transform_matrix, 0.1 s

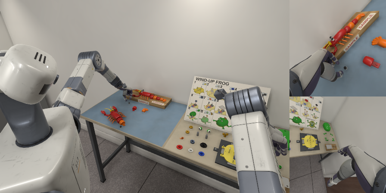R 633 -129 289, 0 0 -100, 100 0 0, 96, tips 15 -12 123, 21 106 124, 4 106 125, -13 107 122, -28 104 102. L 415 766 42, 0 0 -100, -88 -47 1, 14, tips 15 -27 125, 15 -67 125, 7 -44 74, -10 -40 66, -22 -39 59. Base. Camera 228 -386 685, 24 85 -48, 96 -29 -3
right matrix: 0.000 1.000 0.000 0.633 1.000 0.000 0.000 -0.129 0.000 0.000 -1.000 0.289; gripper: 0.096; thumb: 0.015 -0.012 0.123; index: 0.021 0.106 0.124; middle: 0.004 0.106 0.125; ring: -0.013 0.107 0.122; little: -0.028 0.104 0.102
left matrix: 0.468 -0.884 -0.005 0.415 -0.884 -0.468 -0.003 0.766 0.000 0.006 -1.000 0.042; gripper: 0.014; thumb: 0.015 -0.027 0.125; index: 0.015 -0.067 0.125; middle: 0.007 -0.044 0.074; ring: -0.010 -0.040 0.066; little: -0.022 -0.039 0.059
base: 0.000 0.000 0.000

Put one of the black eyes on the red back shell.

right matrix: 0.000 1.000 0.000 0.633 1.000 0.000 0.001 -0.129 0.001 0.000 -1.000 0.289
left matrix: 0.464 -0.886 -0.004 0.416 -0.886 -0.464 -0.002 0.764 0.000 0.004 -1.000 0.040; index: 0.015 -0.068 0.126; ring: -0.010 -0.040 0.065; little: -0.021 -0.039 0.060
